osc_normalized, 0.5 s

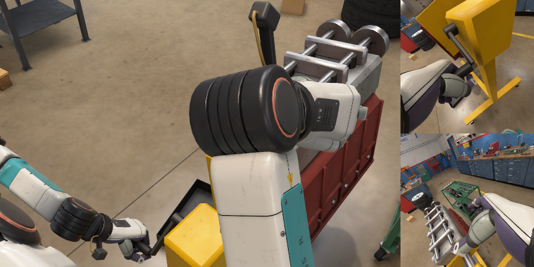R 423 -337 1429, 60 56 -57, 61 -78 -13, 93, tips 15 -10 122, 21 103 119, 4 105 123, -13 105 119, -28 101 98. L 273 -79 869, -9 -26 -96, -98 18 4, 0, tips 36 -64 102, 20 -32 77, 5 -29 74, -8 -26 69, -19 -29 64. Camera 34 -497 1753, 53 47 -70, 67 -75 0

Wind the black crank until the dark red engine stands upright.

[-0.003, 0.001, -0.003, 0.000, 0.000, 0.000, -1.00, 0.000, 0.000, 0.000, 0.000, 0.000, 0.000, 0.000, 0.000, 0.000, 0.000, 0.000, 0.000, 0.000, 0.000, 0.000, 0.172, -0.001, 0.562, -0.001, -0.114, 0.000, 1.00, 0.000, 0.000, 0.000, -0.003, 0.002, -0.020, 0.000, 0.000, 0.000, 0.000, 0.000, 0.000, 0.000, 0.000, 0.000]
